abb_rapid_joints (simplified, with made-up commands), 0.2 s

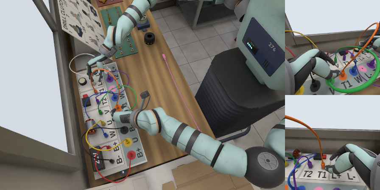R joints 85 54 -80 70 79 -26 87, 736 -167 94, 21 66 -73, 95 -30 0, 11, tips 12 23 105, 13 56 105, 5 36 63. L joints 93 44 -85 78 71 -27 98, 675 4 103, 3 -70 -72, -100 -4 0, 11, tips 13 -23 105, 13 -56 106, 5 -36 62. Torso joints 182. Base. Camera 649 290 746, -11 -44 -89, -95 30 -3
T_ROB_R: MoveAbsJ [85.4,54.4,-80.0,70.4,79.5,-26.5,87.1], v10, fine, tool0;
T_ROB_R: g_MoveTo 10.5;
T_ROB_R: Set_thumb [12.4,22.8,104.8];
T_ROB_R: Set_index [12.7,55.5,105.4];
T_ROB_R: Set_middle [5.2,36.3,62.6];
T_ROB_L: MoveAbsJ [92.6,44.3,-85.4,78.5,71.4,-26.8,97.8], v10, fine, tool0;
T_ROB_L: g_MoveTo 10.6;
T_ROB_L: Set_thumb [12.8,-23.0,104.5];
T_ROB_L: Set_index [12.8,-56.0,105.6];
T_ROB_L: Set_middle [5.3,-36.5,62.1];
Set_torso [181.7];
Set_base [0.0,0.0,0.0];

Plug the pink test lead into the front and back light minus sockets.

T_ROB_R: MoveAbsJ [88.3,59.5,-80.1,78.9,77.4,-33.5,93.2], v200, fine, tool0;
T_ROB_R: g_MoveTo 10.8;
T_ROB_R: Set_thumb [12.4,23.0,104.8];
T_ROB_R: Set_index [12.1,56.4,105.5];
T_ROB_R: Set_middle [5.2,36.2,61.8];
T_ROB_L: MoveAbsJ [96.7,50.2,-86.3,82.9,80.5,-29.5,92.3], v300, fine, tool0;
T_ROB_L: g_MoveTo 10.8;
T_ROB_L: Set_thumb [12.5,-23.6,104.4];
T_ROB_L: Set_index [12.8,-56.2,105.4];
T_ROB_L: Set_middle [5.3,-36.4,61.6];
